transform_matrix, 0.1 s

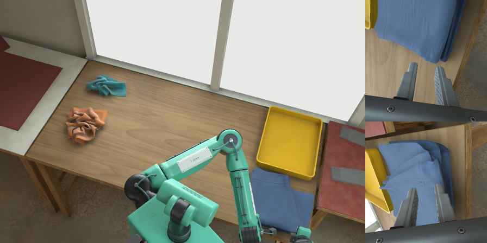R 536 -249 128, 56 35 -75, -64 -40 -66, 24. L 425 -67 131, 57 36 -74, -63 -38 -67, 25. Base. Camera -290 -355 1780, 41 43 -81, 75 -66 3
right matrix: 0.526 -0.641 0.560 0.536 -0.851 -0.396 0.345 -0.249 0.001 -0.658 -0.753 0.128; gripper: 0.024
left matrix: 0.523 -0.634 0.570 0.425 -0.852 -0.381 0.358 -0.067 -0.010 -0.673 -0.740 0.131; gripper: 0.025
base: 0.000 0.000 0.000

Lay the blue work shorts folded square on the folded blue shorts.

right matrix: 0.544 -0.634 0.550 0.539 -0.839 -0.420 0.347 -0.246 0.011 -0.650 -0.760 0.130
left matrix: 0.523 -0.634 0.570 0.425 -0.852 -0.381 0.359 -0.067 -0.010 -0.673 -0.739 0.130
